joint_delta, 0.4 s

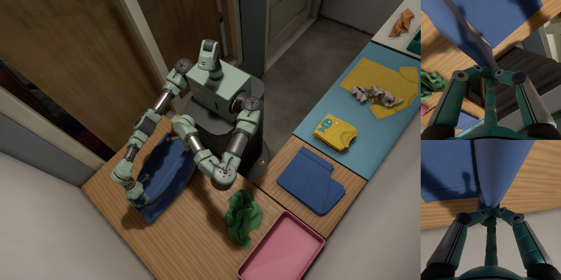R joints 78 -2 -50 41 92 -105 4, 691 15 960, 18 29 -94, 43 84 34, 0, tips 0 -7 147, 6 6 147, -7 6 144. L joints 99 24 -79 132 -109 104 -20, 317 30 1046, -2 -17 -99, -13 -98 17, 2, tips 0 8 146, 10 -3 144, -7 -6 147. Torso joints 364. Base. Camera 567 634 2204, -25 -41 -88, -65 74 -16

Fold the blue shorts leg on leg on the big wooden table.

R485532512536517490496535t500528480i467479469m528482476 L481462507482482475531527t500474481i472514477m531519470
